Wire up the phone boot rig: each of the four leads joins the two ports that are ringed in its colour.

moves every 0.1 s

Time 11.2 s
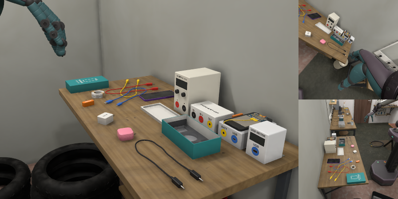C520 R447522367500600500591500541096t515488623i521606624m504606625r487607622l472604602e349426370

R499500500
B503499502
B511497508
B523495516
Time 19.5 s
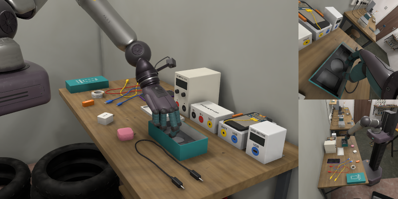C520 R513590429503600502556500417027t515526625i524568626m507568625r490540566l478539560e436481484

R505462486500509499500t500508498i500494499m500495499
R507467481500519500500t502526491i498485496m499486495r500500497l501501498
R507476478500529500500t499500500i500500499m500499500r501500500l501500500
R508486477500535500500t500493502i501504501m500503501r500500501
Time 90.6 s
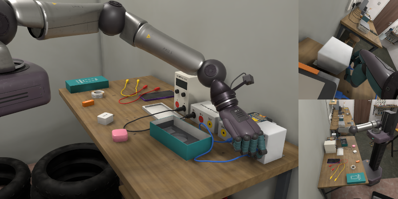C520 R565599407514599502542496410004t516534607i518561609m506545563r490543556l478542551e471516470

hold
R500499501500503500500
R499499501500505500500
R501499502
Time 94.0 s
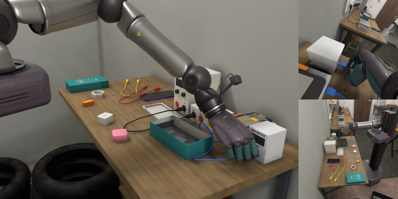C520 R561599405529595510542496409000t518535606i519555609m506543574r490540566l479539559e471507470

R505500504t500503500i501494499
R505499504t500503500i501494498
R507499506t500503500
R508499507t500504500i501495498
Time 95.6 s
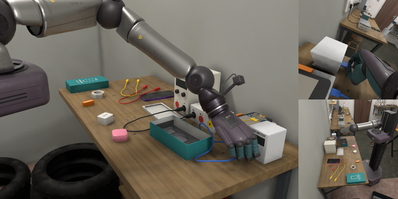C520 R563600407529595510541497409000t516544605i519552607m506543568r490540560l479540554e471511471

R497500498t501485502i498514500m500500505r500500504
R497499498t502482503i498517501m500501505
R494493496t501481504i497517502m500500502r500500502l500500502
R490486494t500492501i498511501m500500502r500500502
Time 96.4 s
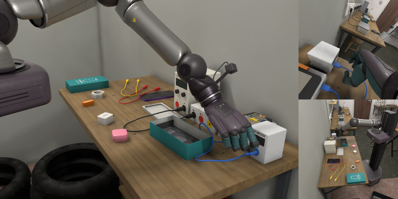C520 R557590404527596511547497412015t518526606i517569608m506543574r490540566l479539559e471492467

R491481499499479504500i500499500e518407411
R492482503498474503500e514417394
R491481509497469503500e504435395
R490483516497465503500
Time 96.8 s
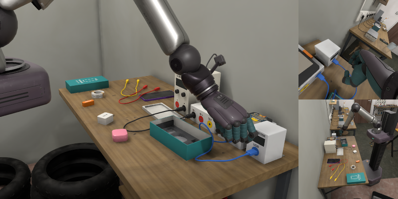C520 R553585405519597515571497429015t518526606i517568608m506543574r490540566l479539559e477463434

R488486520497463503500
R487491522497463503500
R486495522497463503500
R484498522497463503500
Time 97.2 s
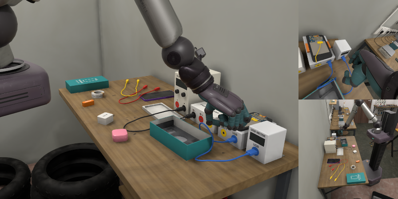C520 R549581412508598516594497467015t518526606i517568608m506543574r490540566l479539559e476454409

R484499522496463502500
R483502521496463502500
R483507521495463502500
R485515518496469501500
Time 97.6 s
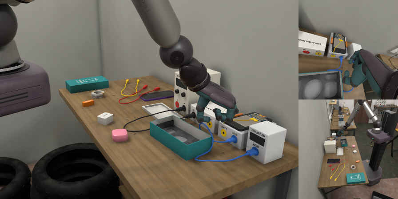C520 R543581419500599512599499511015t518526606i517568608m506543574r490540566l479539559e474455390

R488524514498478501500
R491526509500488501500
R495523505500495501500
R497515502
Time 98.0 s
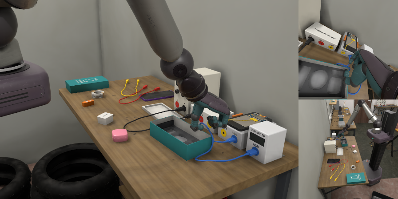C520 R540589422497600509595500531015t518526606i517568608m506543574r490540566l479539559e478462382

hold
hold
hold
hold
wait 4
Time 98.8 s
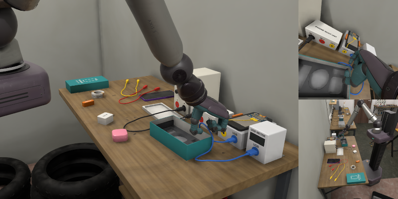C520 R540591423497600509595500531015t518526606i517568608m506543574r490540566l479539559e479463382

Rt500505500i501495500
hold
R499500500i501495500
Ri500495500
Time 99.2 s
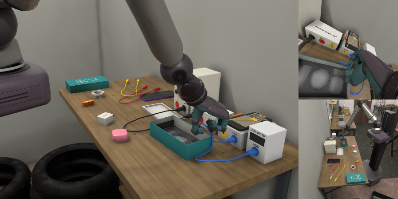C520 R540591423497600509595500531007t518531606i518563608m506543574r490540566l479539559e479463382

Rt500501500i500495500
Rt500502500i500495500
Rt500503500i501495500
Rt500504500i501495500
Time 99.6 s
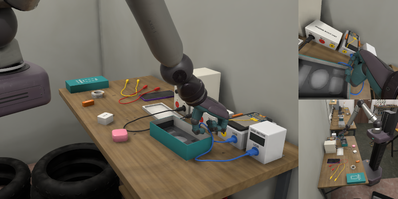C520 R540591423497600509595500531002t518533607i519557608m506543574r490540566l479539559e480463383

Rt500504500i501495500
Rt500503500i500495500
Rt500503500
Rt500503500
R499498498t500503500
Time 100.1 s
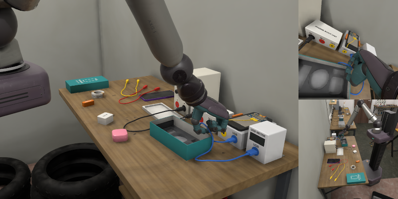C520 R540591423497600509595500531000t518537607i519552608m506543574r490540566l479539559e480463383

R501496491t500504499
R503494483500502499500t500505499i500499499
R504492473500507499500t500502498i501497498m500500499r500500499
R503492468500513500500t500504497i501494496m500500497r500500497l500500498
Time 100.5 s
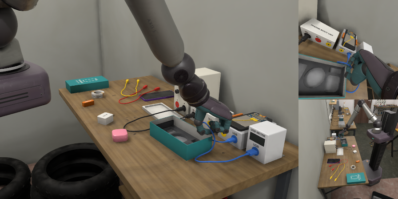C520 R542590418498600509596500528000t517540607i519552608m506543574r490540566l479539559e478463379

R499494465500518500500t501506496i502491495
R494497467500521500500t501507496i502492495m500500497r500500497l501500497
R488501470500522500500m500500497r500500497
R484504473500522500500t501508496m500500497l501501498
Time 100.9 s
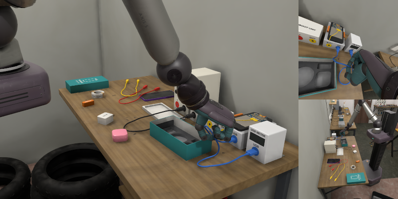C520 R541589406500599510600500505000t517540606i519550607m507543570r490540562l479540556e476459383

R479508477500522500500m500500497r500500497l500500498
R477511480500522500500m500500497l500500498
R475514483499522500500m500500497r500500497l500500498
R475516486499522500500m500500497l500501498
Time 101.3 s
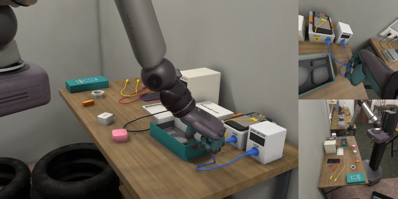C520 R534592398502599510598500478000t517540606i519550607m507544567r491540559l479540554e477458390

R474518489499521500500m500500497r499501498l500501498
R475519492500518500500m500501498r499501498l500501498
R478517494500513500500m500501498
R483513496r500501499l500501499
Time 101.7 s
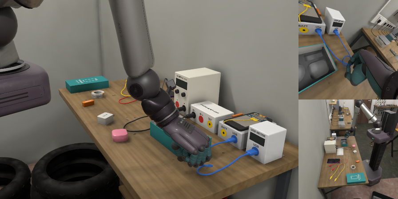C520 R526599395505599509590500457000t517540606i519550607m507544564r490541557l478541552e481461396

R489507498499503500500m500501499r500502499
hold
hold
hold
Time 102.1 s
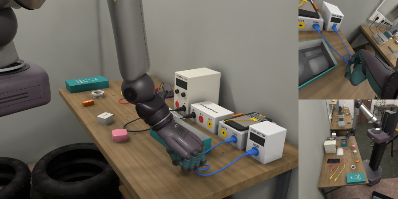C520 R523601395505600508589500455000t517540606i519550607m507545562r490543556l478542551e483463397

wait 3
Rt501504497i501497497m500499502r500500501l500500501
Rt500493500i499510500m500499505r500499502l500500503
Rt498483502i497522501m499499510r500499505l501498507
Rt498480502i497524501m499500508r500498508l501497507
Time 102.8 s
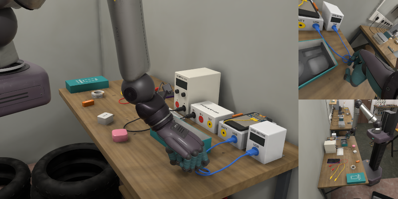C520 R523601394505600508589500455009t516530607i518564608m506544570r490542560l478541556e483463397

Rt499486500i497521500m500500507
Rt500492499i498514498m500500505r500499505
Ri498509498r500500502l500500501
hold
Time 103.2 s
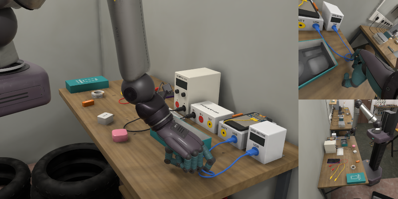C520 R523601394505600508589500455029t516519607i516581606m506544576r490540566l479539559e483463397

R500500499i499501500m500499500
R501499498i499499501
R502494498i500497501m500499499
R503486498i500496501
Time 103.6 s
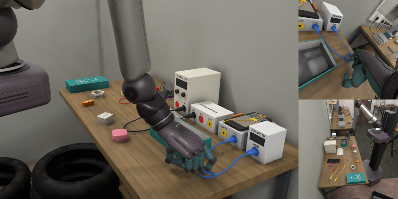C520 R524600394505600508589500455029t516518607i516580607m506543576r490540566l478539560e482463397

R502474498i500496500m500500499e483478501
R501462498i500496500m500500499
R499452502500498500500
R496446507500495500500i500498500
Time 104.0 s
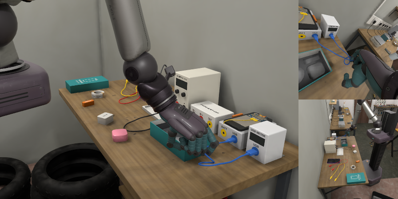C520 R525587394505600508590499456027t516518607i516576607m506543575r490540566l478539560e474453398

R491449518500492500500i500498500
R485455530500490501500
R481465540500489501500
R479472547499488500500
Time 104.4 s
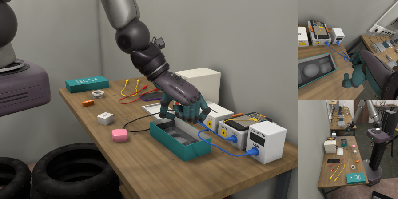C520 R520572405503600509594500467026t516518607i516575608m506543575r490540566l478539560e459440405

R480479546499489500500
R481482542500491500500
R484486535500493500500
R488489527
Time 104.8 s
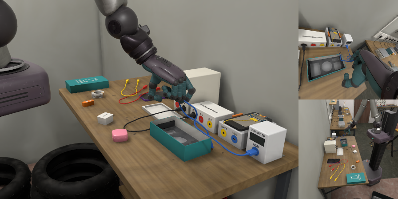C520 R513566419502600508597500477026t516518607i516575608m506543575r490540566l478539560e449435414

R492493518
hold
hold
hold
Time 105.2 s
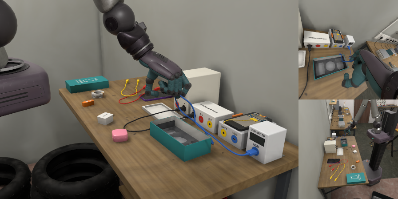C520 R512565422502600508598500478026t516518607i516575608m506543575r490540566l478539560e446434417

hold
Ri499500500
hold
R500499499
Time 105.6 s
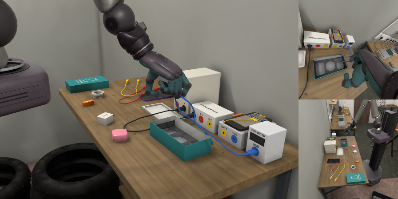C520 R512565422502600508598500478026t516518607i516575608m506543575r490540566l478539560e446434417

Ri500500499
hold
hold
hold
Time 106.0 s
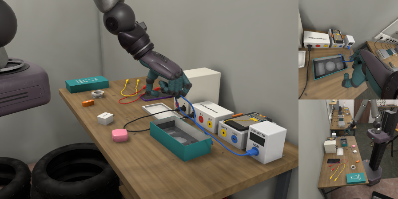C520 R512565422502600508598500478026t516518607i516575607m506543575r490540566l478539560e446434417

R507497498t501505500i501496500
R515493496
R525489495500501500500i501495501
R531487493500502500500i500495501
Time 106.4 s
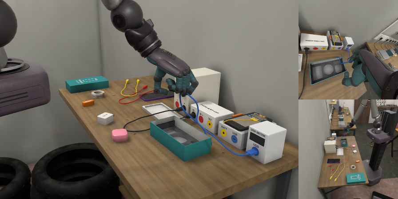C520 R518562421502600508597500477019t517523607i517571608m506543575r490540566l478539560e446434418

R534486493500504500500i500495500
R535485492500505500500t499498500i500495500
R535484490500505500500t500496500i501494500
R534485486500505500500t500496500i501495500
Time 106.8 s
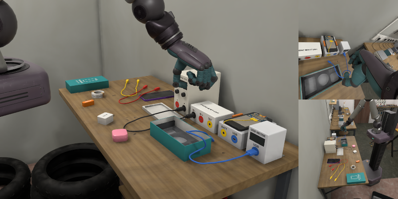C520 R531557419502600508596501472018t517521607i518564608m506543575r490540566l478539560e448437428

R530488479500506500500i501495500
R524491473500506499500i501495500
R514496468500506499500i500495500
R502500465500506499500i500495500
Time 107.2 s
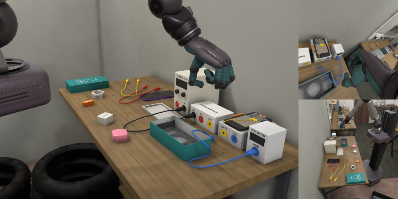C520 R539555410503600508594500465017t517519607i518559608m506543575r490540566l478539560e452440431

R488506469500506500500i500495500
R476511476500506500500i501495500
R469514483500506500500i501494499
R466517487500506500500t500503499i500498498m500501499
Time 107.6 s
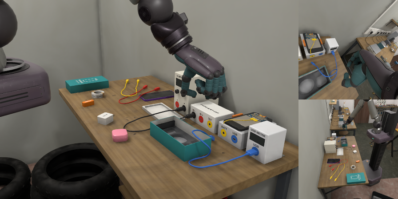C520 R531559401503600508591500458014t517519607i519553608m506543575r490540566l478539560e452438423

R467520487500505500500t500506499i500497498m500500498r500500498l501500498
R470524486500505500500t500505500i500499500m500501500r500500501l501500500
R476527485500506500500t500504500m500500501r500500501
R481530485500506500500t501504501r500500501l500500501
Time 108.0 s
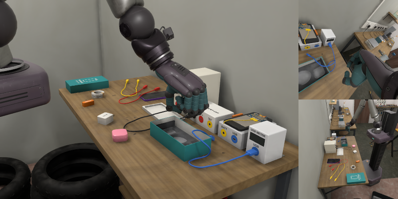C520 R522567396504600507588500452007t517525606i519552608m506543574r490540566l479539559e454437411

R486532484500506500500t501505500
R489534483500506500500t501505500
R491534482500506500500t500505500e529522472
R492535482500505500500t500505500
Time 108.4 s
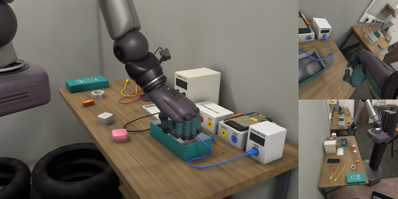C520 R518579390504600507584500446001t518532607i519552608m506543574r490540566l479539560e464443402

R492534481500505500500t500505500
R492534482500505500500t500505500
R492533482500504500500t500505500
R493532484500503500500t500505500
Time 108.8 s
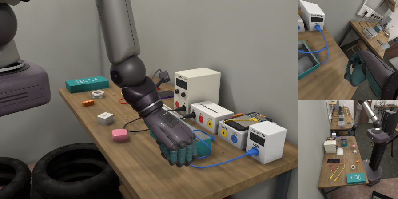C520 R516591384504600507581500442000t518537607i519552608m506543574r490540566l479539560e473452394

R493527486t500505500
R495521489t500505500i500499500
R497512493t500502498i500497499
R498505497t500502498m500500497r500500497l500500498
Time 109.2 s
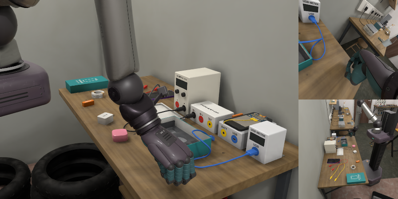C520 R515599380504600507581501441000t517540607i519552608m506543574r490540566l479539560e479460388

Ri501496498l500500497
Rm500500497r500500497
Rm500500497r500500497l501501498
Rr500501498l500501498
Rm500500498r500501498
